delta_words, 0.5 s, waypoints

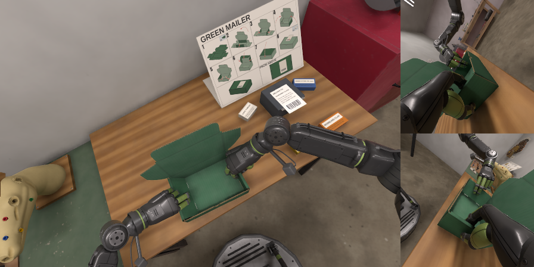R 15 685 191, -11 99 -3, -92 -11 -38, 4, tips 15 35 124, 25 53 126, 6 54 125, -10 43 56, -22 42 51. L -189 685 104, 18 88 45, -90 33 -29, 32, tips 15 -26 124, 23 -74 126, 6 -72 125, -10 -41 63, -21 -39 57. Base. Camera 729, -15 88 46, 99 17 0

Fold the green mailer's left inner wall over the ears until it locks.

R down 1 tipaway 0 close 4t504520493i496488495m500494497r500499500l500500500 L left 4 down 9 away 2 tipaway 2 ccw 10 tipleft 25 close 27t500490498i500509499m500507499r500500499l500500500 B500500500
